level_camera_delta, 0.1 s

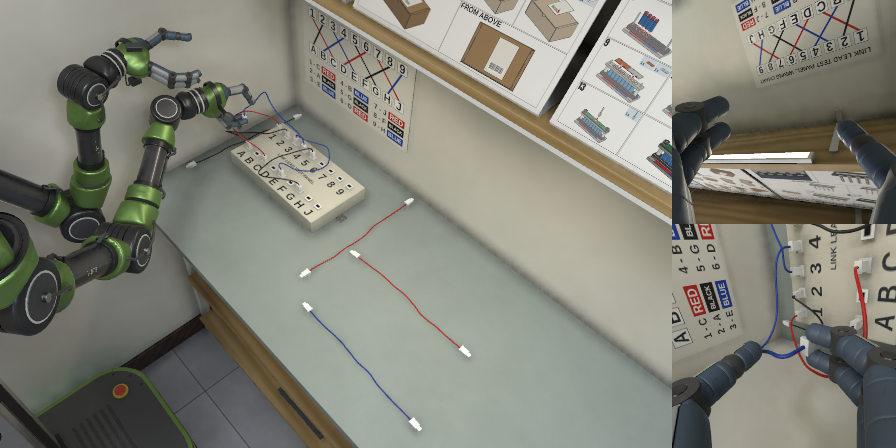R -239 1011 1263, 57 66 48, -52 75 -41, 35, tips 0 -27 145, 12 25 147, -12 25 147. L -323 771 1146, 92 22 34, -25 -36 90, 87, tips 0 53 145, 12 -51 146, -12 -51 147. Base. Camera 1218, 0 76 65, 100 0 0

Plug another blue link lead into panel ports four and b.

R507507505499500501499t500500500i500499500m500501500 L508505507499500501499t500500500i500500500m500500500 B502500500
